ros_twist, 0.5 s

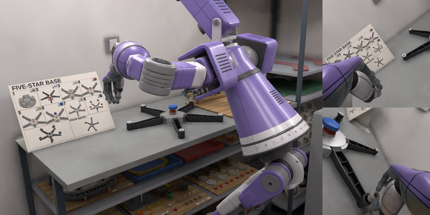R 493 -317 63, 10 -9 -99, 82 58 4, 9, tips 17 29 107, 18 62 108, 7 44 68, -10 42 60. L 380 338 222, 0 0 -100, -97 24 0, 0, tips 14 -41 123, 22 -50 125, 4 -50 125, -13 -51 122. Base. Camera -612 1219 582, 63 -72 -29, -76 -64 -4

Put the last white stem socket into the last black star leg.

right_twist: {linear: {x: 0.000, y: 0.002, z: -0.021}, angular: {x: -0.02, y: 0.01, z: 0.00}}
right_gripper: {position: 0.006}
right_thumb: {thumb_x: 0.000, thumb_y: 0.000, thumb_z: 0.000}
right_index: {index_x: 0.000, index_y: 0.000, index_z: 0.000}
right_middle: {middle_x: 0.000, middle_y: 0.000, middle_z: 0.000}
right_ring: {ring_x: 0.000, ring_y: 0.000, ring_z: 0.000}
left_twist: {linear: {x: 0.000, y: 0.000, z: 0.000}, angular: {x: 0.00, y: 0.00, z: 0.00}}
left_gripper: {position: 0.000}
left_thumb: {thumb_x: 0.000, thumb_y: 0.000, thumb_z: 0.000}
left_index: {index_x: 0.000, index_y: 0.000, index_z: 0.000}
left_middle: {middle_x: 0.000, middle_y: 0.000, middle_z: 0.000}
left_ring: {ring_x: 0.000, ring_y: 0.000, ring_z: 0.000}
cmd_vel: {linear: {x: 0.000, y: 0.000}, angular: {z: 0.000}}
